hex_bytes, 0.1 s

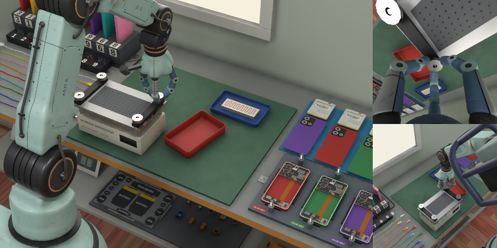R -98 1079 1342, 0 100 0, 9 0 100, 23, tips 0 -19 146, 17 10 146, -18 8 146. Base. Camera 1222, -1 66 75, 100 2 0

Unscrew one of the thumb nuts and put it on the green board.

8028037FF7FD806563F18800800800800800800800800800800800800
